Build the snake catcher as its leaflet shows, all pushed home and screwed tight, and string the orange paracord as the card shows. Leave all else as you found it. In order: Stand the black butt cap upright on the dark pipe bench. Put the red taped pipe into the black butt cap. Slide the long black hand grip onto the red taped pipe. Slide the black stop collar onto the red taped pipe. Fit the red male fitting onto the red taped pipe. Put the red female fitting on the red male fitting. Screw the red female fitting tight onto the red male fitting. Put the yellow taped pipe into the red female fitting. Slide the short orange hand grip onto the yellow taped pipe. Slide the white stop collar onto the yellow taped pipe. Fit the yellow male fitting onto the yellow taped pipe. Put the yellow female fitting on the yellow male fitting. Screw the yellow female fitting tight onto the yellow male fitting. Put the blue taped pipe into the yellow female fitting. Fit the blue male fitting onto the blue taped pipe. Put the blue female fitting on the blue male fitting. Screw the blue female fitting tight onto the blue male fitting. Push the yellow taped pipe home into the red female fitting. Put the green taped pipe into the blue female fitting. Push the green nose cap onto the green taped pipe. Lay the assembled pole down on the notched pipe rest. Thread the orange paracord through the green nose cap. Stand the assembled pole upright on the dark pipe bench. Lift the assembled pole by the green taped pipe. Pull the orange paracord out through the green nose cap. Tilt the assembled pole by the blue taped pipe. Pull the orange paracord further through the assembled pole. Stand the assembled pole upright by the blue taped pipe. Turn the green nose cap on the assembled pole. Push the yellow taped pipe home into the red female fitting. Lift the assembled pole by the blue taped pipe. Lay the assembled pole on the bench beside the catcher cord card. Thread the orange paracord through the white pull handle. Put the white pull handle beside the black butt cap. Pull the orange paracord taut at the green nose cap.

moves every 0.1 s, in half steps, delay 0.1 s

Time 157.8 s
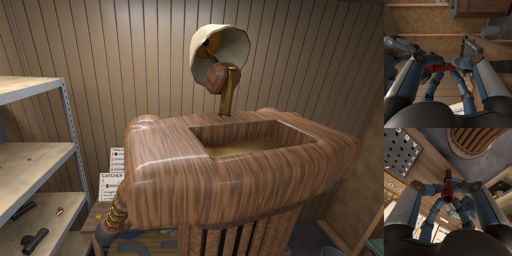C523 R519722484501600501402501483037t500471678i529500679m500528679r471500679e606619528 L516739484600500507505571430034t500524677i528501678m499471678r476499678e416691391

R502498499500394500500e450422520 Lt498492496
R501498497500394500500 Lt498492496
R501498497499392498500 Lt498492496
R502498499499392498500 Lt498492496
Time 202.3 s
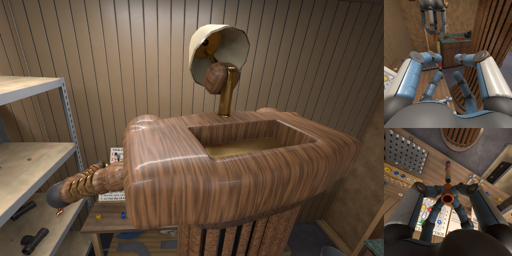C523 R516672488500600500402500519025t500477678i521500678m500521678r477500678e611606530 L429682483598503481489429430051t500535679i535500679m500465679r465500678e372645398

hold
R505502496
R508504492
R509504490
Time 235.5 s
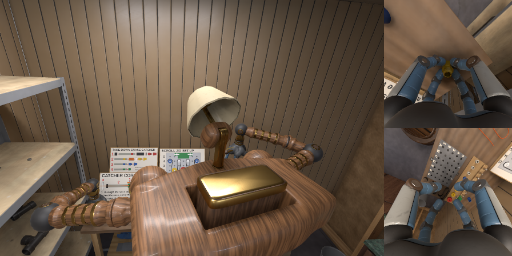C523 R587683520500600500518500598050t500465679i535500679m500535679r465500679e680625475 L350776482500600500507500400025t500521680i522500680m500476680r477500679e359665386

Lt500482489i476500485m500525485r523500485
Lt500474484i464500475m500536476r535500475
L502496499t500479488i470500481m500530482r528500482
L502478499t500480488r527500483
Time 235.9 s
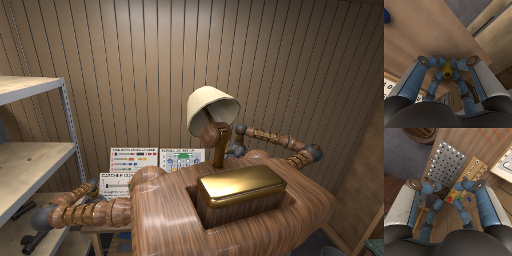C523 R586683520500600500518500598050t500465679i535500679m500535679r465500679e680625475 L350776482500600500507500400021t500519678i520500678m500478678r479500678e359665386

L501458497
L501430497e492460492
L506410499e491448491
L522400501500504500500t500479487i469500480m500532480r529499481e492442492
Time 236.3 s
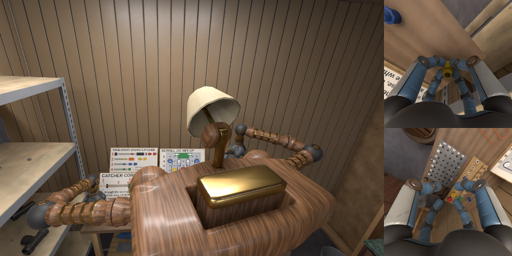C523 R586683520500600500518500598050t500465679i535500679m500535679r465500679e680625475 L350765482499600500507500400022t500519678i520500678m500478678r479500678e358660384

L542402501499506498500t500477485i466500476m500535476r532499477e495448494
L564414502499510498500t500474483i462500473m500538473r536499474e497454497
L580428504499516498500t500473482i461501471m500540471r537499472e497456503
L591440503499518498500r537499473e499464512
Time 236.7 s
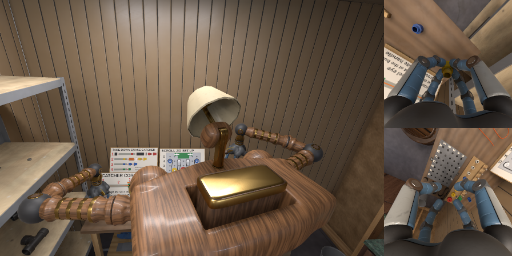C523 R587683520500600500519500598050t500465679i535500679m500535679r465500679e680625475 L363743483500600501499501400021t500518678i520500678m500478678r480500677e357645382

L596444503499518498500e497472519
L596448505499516498500e501472526
L596448505499516498500e501470532
L598446504499518498500
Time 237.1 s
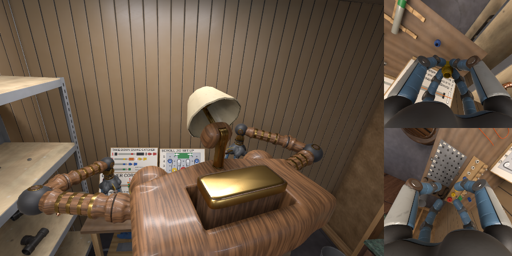C523 R587682520500600500518500598050t500465679i535500679m500535679r465500679e680624475 L384731484500600500486500401021t500518678i520500678m501478678r480500677e357638385

L598448504499518498500
L597450503499518498500
L596448503499518498500e507474550
L596448503499518498500e508468551
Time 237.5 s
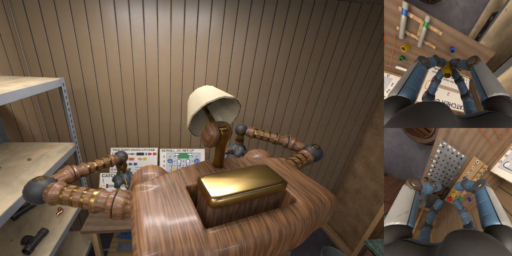C523 R587683520500600500518500598050t500465679i535500679m500535679r465500679e680624475 L403722485500600500474500403021t500518678i520500678m501478678r480500677e358634391

L596446505499518498500e510472557
L596448505499518498500e515470563
L596448503499518498500r537498473
L596446503499518498500
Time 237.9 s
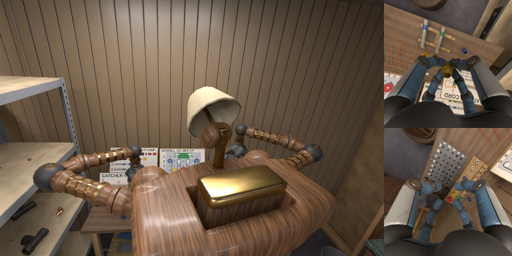C523 R587683520500600500518500598050t500465679i535500679m500535679r465500679e680625475 L424710486500600500461500408021t500518678i520500678m501478678r480500677e360626403

L596448503499518498500
L596448503500518500500e527470576
L596448503500516500500e532466578
L596448503499516498500e536468576
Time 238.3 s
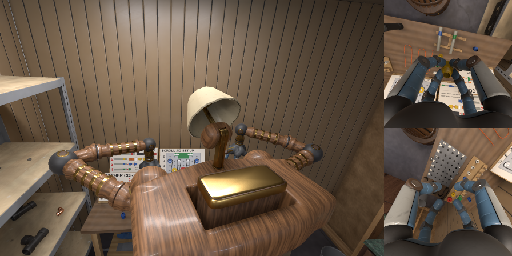C523 R587683520500600500518500598050t500465679i535500679m500535679r465500679e680625475 L446698487499600500449500414021t500518678i520500678m501478678r480500677e365620418

L596448503499518498500e540472576
L594448504501518497500e547474575
L594448504499518498500e551472576
L593450502499518498500e558472575
